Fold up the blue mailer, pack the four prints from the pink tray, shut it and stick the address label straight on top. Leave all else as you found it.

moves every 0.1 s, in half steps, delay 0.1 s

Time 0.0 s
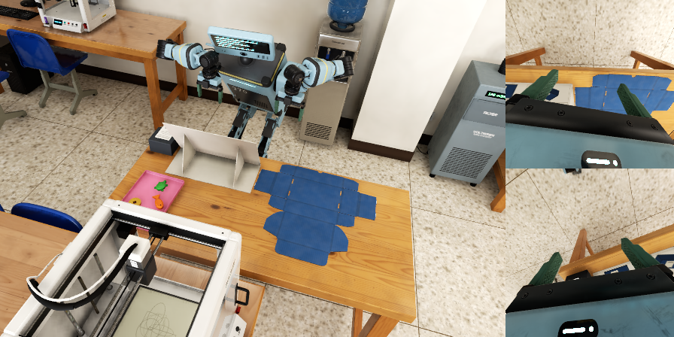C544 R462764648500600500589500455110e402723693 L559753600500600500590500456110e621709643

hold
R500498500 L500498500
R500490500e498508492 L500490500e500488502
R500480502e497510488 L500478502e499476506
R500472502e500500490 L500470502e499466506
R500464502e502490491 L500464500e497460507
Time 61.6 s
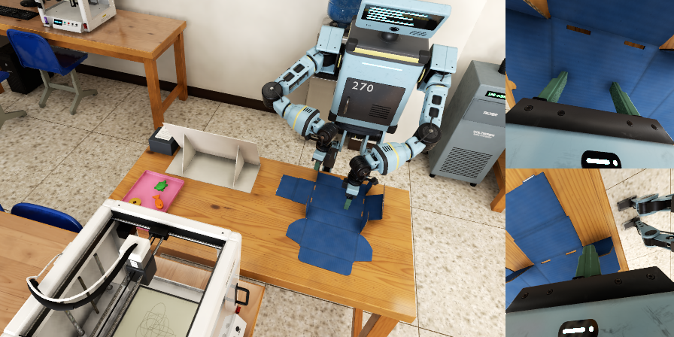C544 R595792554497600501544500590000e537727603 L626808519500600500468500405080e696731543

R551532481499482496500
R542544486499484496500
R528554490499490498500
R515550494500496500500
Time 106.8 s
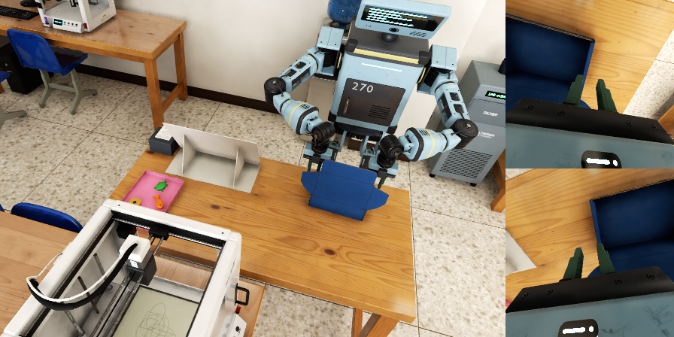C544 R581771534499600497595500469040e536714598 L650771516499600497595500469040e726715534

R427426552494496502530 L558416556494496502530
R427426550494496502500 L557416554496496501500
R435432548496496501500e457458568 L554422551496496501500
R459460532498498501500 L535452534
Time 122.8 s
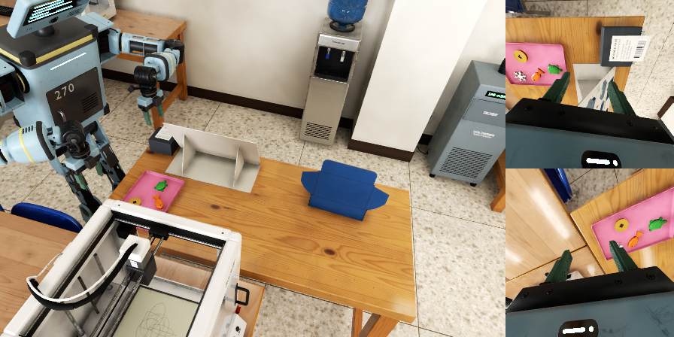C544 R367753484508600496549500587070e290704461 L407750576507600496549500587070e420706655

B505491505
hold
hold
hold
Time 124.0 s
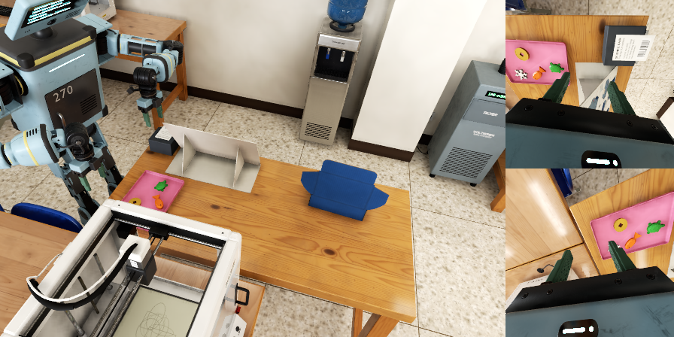C544 R372755485507600497534500594066e295705457 L407750574507600496548500588070e419706652

R560528561497430504500
R558530562498428505500
R556528561500428504497e572508536
R556528561499428503500e569506540
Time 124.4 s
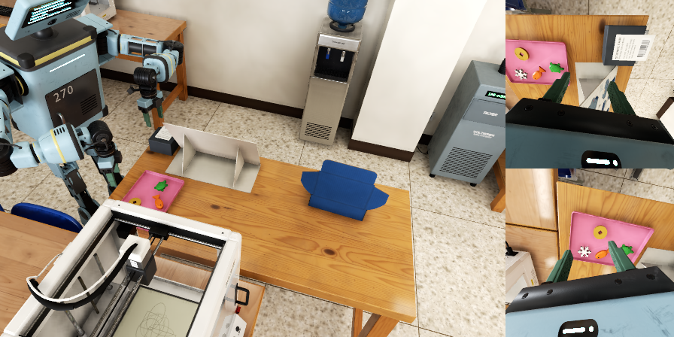C544 R384761498505600499482502598063e311708463 L407750574507600496548500588070e419706652

R557528560499428503500e569506544
R557530560499428503500
R559528559499430503496
R556530556499428503500
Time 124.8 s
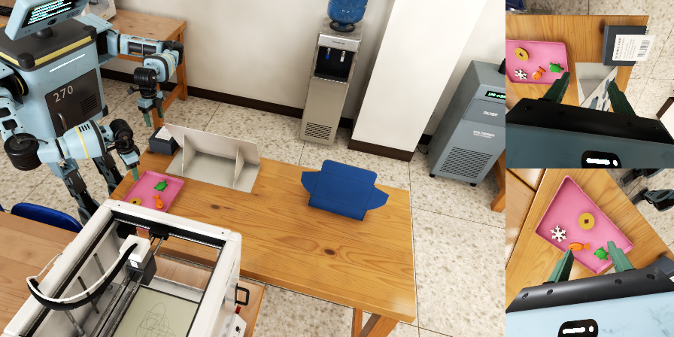C544 R397767511503600501435501576059e326710472 L407750574507600496548500588070e419706652

R552536554499430503500
R549552553499448503500
R553570556498466501500
R552590554498482501500
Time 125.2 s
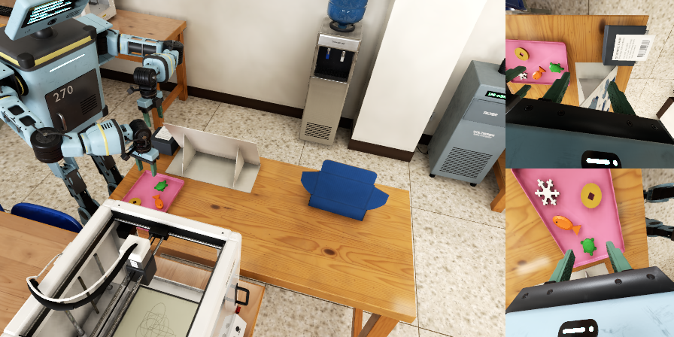C544 R410779524500600500408500538059e341715490 L407750574507600496548500588070e419706652

R545598546
R526566527499500498500
R509524509
hold
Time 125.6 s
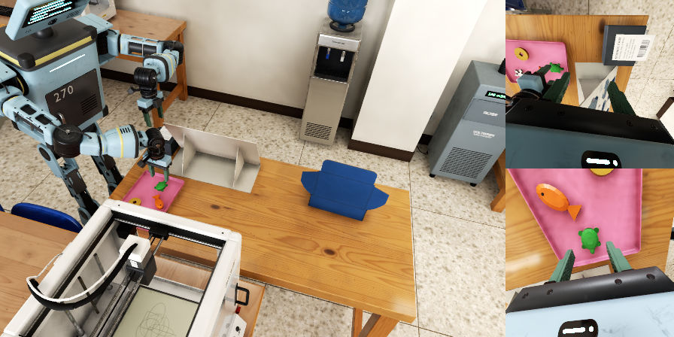C544 R416792531499600500407500536059e347722502 L407750575507600496548500588070e419706652

hold
hold
R500500500
R498498501e502492495
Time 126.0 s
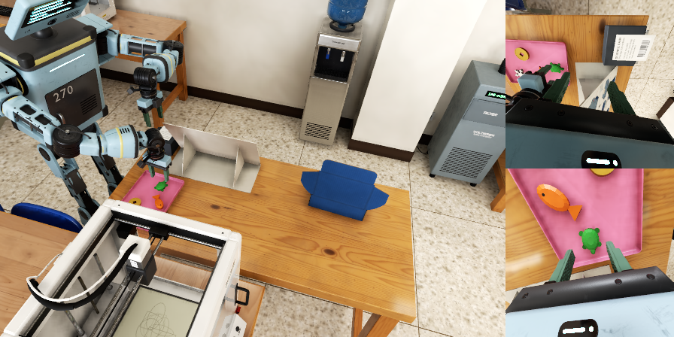C544 R416793531500600500407500536059e346722502 L407750574507600496548500588070e419706652

R496498502 L499498503
R498498501
hold
hold
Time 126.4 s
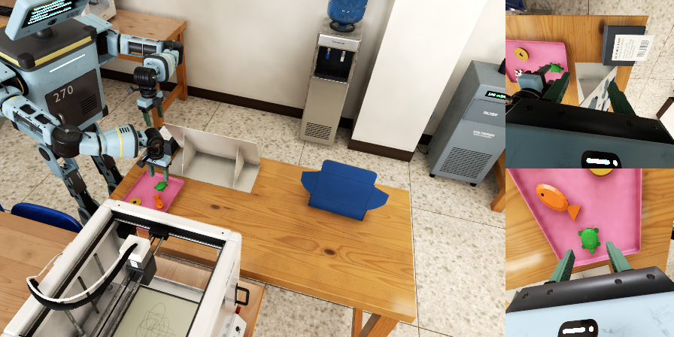C544 R416792531500600500407500536059e347721501 L407750575507600496548500588070e419706653

R499538498
R499572498
R497574499
R500546500
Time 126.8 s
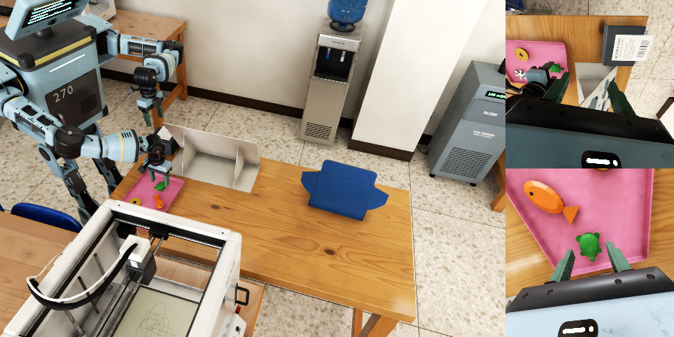C544 R415803531500600500407500536059e346727505 L407750575507600496548500588070e419706653

R500524500
hold
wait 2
R500500500500500500497
hold
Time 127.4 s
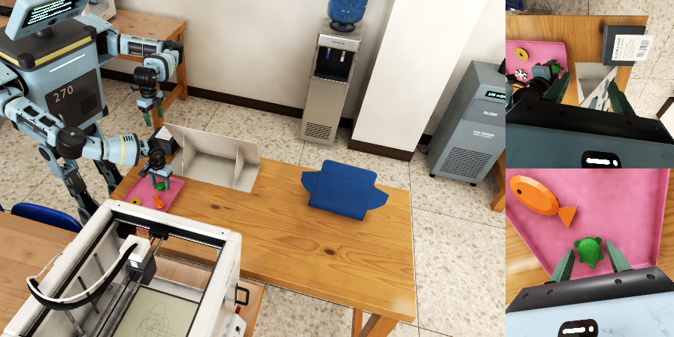C544 R416806531500600500407500536059e346728507 L407750575507600496548500588070e419706653

hold
R500500500500500500497
hold
R500500500500500500497
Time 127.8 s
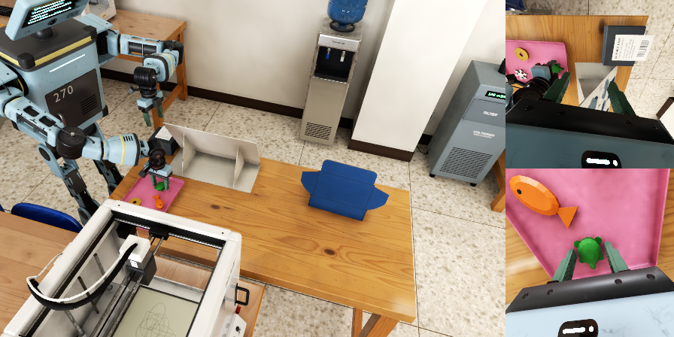C544 R416806531500600500407500536053e346728507 L407750575507600496548500588070e419706653

hold
R500500500500500500497
hold
R500500500500500500497
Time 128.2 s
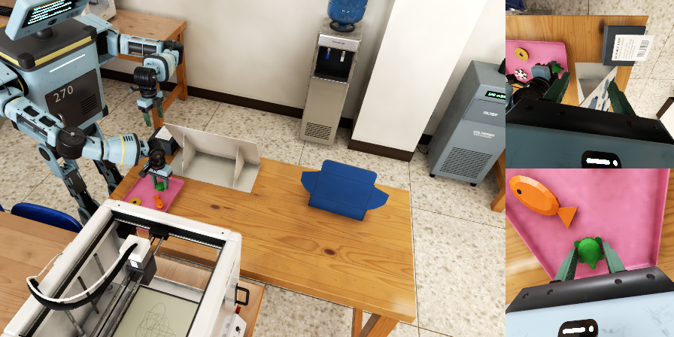C544 R416806531500600500407500536047e346728507 L407750575507600496548500588070e419706653

hold
R500500500500500500497
hold
R500500500500500500497
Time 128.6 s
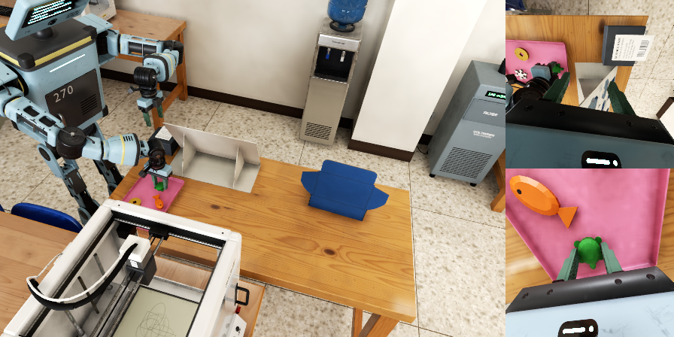C544 R416806531500600500407500536041e346728507 L407750575507600496548500588070e419706653

hold
R500500500500500500497
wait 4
R500488500
R500470500
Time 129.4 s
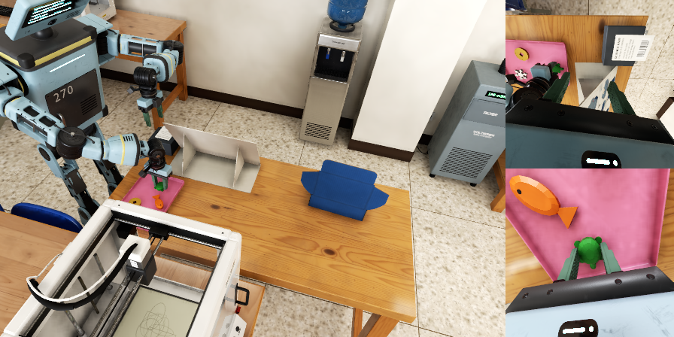C544 R415806531500600500407500536039e346728507 L407750575507600496548500588070e419706653

R502436499
R496408497500502500500e499452460
R480398484500504500500e487446439
R459408470500506500500 L496502493499502498493
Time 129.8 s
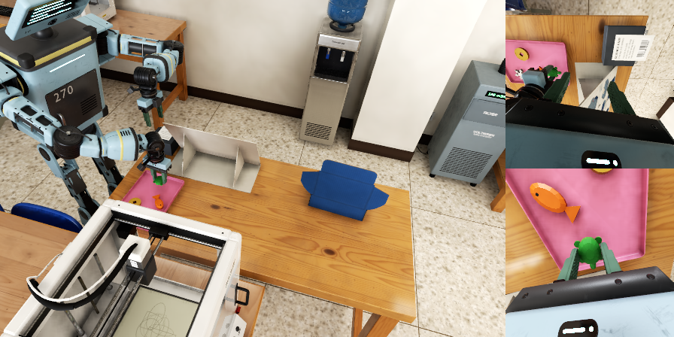C544 R415794531500600499407501536039e346722501 L407750575507600496548500588070e419706653

R439426455501510502500 L476512461493510492500
R428436448501512502500 L458520423488518486493
R423444442501514502500 L452526403486522483500
R422446440501512502500 L457528400483522482496
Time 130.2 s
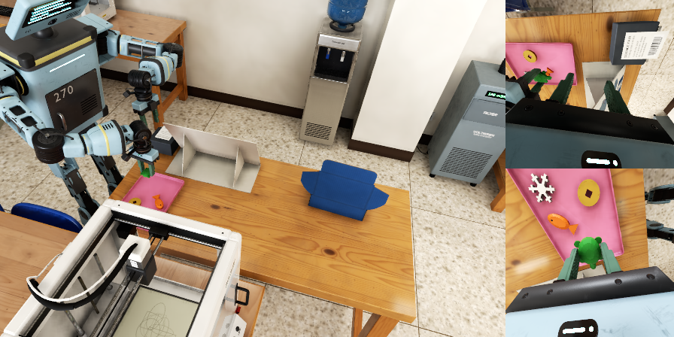C544 R402775521500600499410501543039e333713480 L401753564513598489556502583057e418709641

R421446443501512502500e428468430 L474530398484520484500e486514424
R421446443501514502500 L494532396485520485500e482512425
R423446442501514502500 L514534397487518484500e481512435
R422446440501512502500 L532536399488516486500
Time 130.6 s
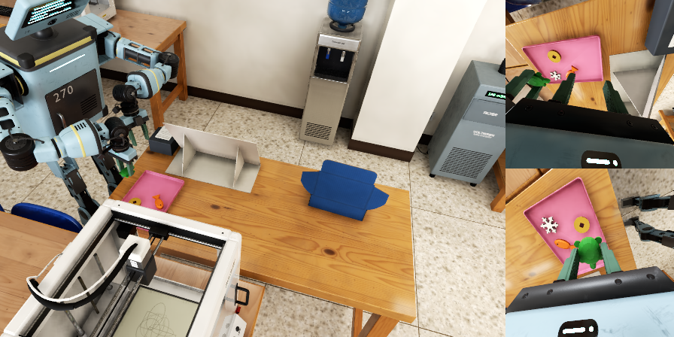C544 R385763508500600499414501552039e317706466 L397760542522594476568502573053e414712625

R420444441500512500500 L541534400489514488500
R421446443500512500500 L545536403490512490500
R421446443501512502500 L546540404489514488500
R428450446501512502500 L547546411489514488500
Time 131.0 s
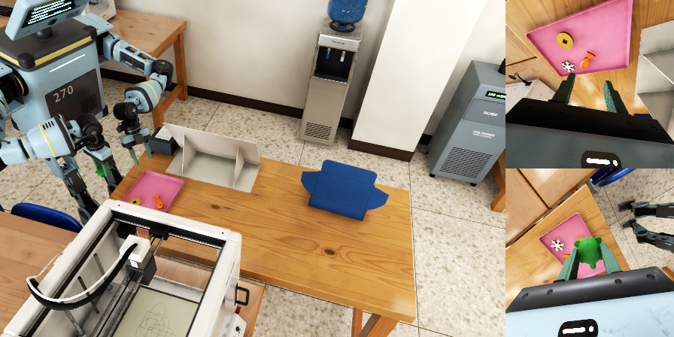C544 R368752496501600499419501559039e298701457 L405767520528590467575501566053e409716613

R454468466 L549562426491510491500e468522454
L546578443494506494500
L544594467
L535596485
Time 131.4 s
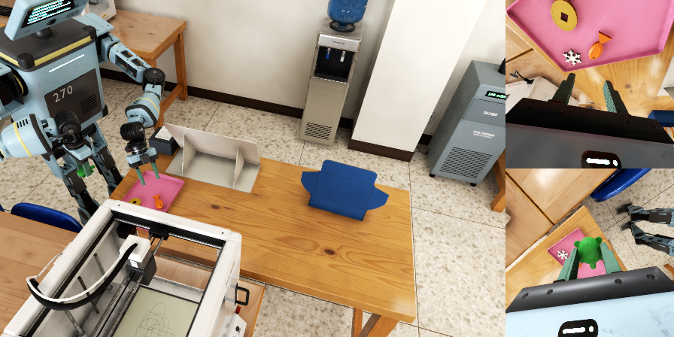C544 R359746490500600500422501562039e291699456 L413779506530587461580500560053e403720605

L521562497
L509522500
L505502502
hold
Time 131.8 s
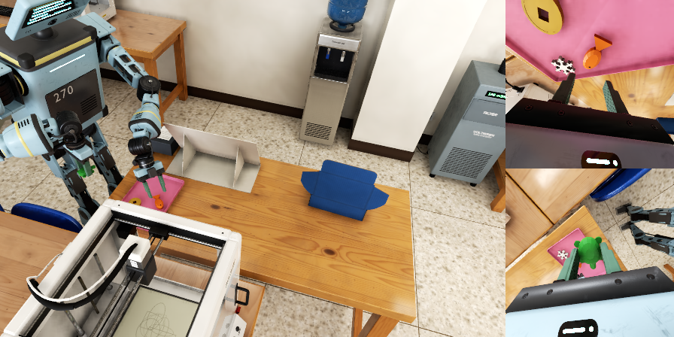C544 R360746490500600499422501562039e291699456 L418792504530587460580500560053e398726601

L501502502
hold
L499520498
L498556496
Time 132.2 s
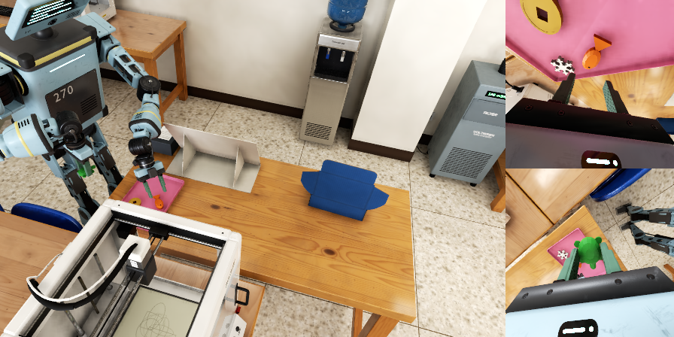C544 R360746490500600499422500562039e291699456 L418792504530587460580500560053e397727601

L498574496
L499562498
L499536498
L500514500
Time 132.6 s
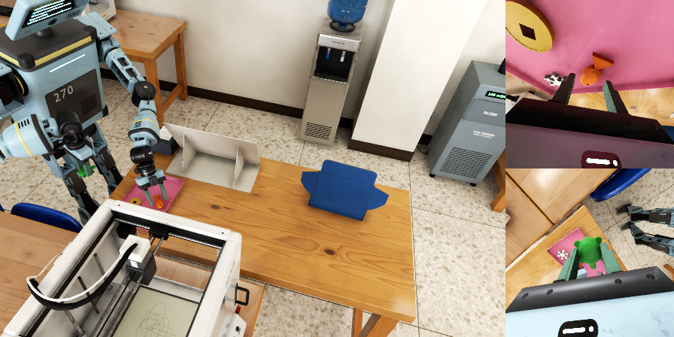C544 R360746490500600500422500562039e291699456 L418806504530587460580500560053e391733598

hold
hold
L500504500500500500497
hold
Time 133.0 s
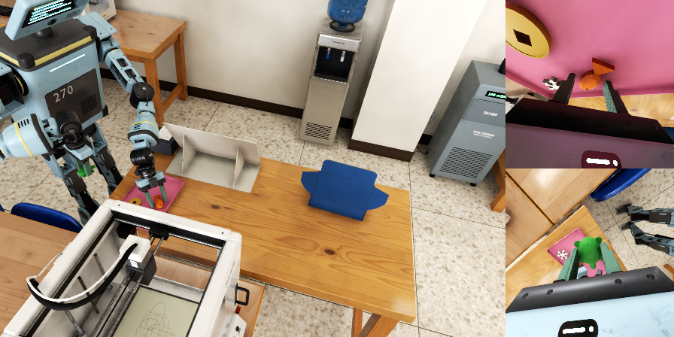C544 R360746490500600499422500562039e291699456 L418806503530587460580500560053e390733598

L500502500498500501497
hold
L500502500501500502497
hold
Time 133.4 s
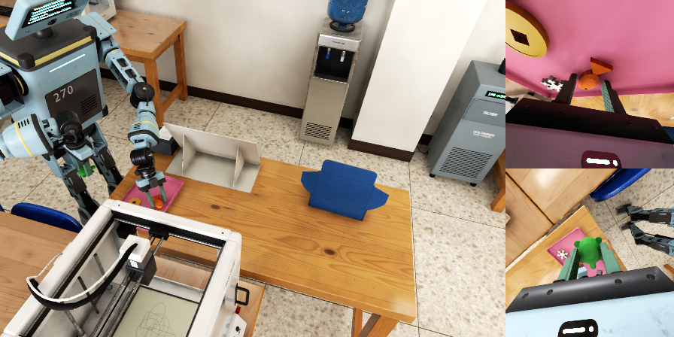C544 R360746490500600500422500562039e291699456 L418806504531586460580500560044e390733598

L500502500499500503497
L500502500498500501500
L500502500500500500497e502494499
hold
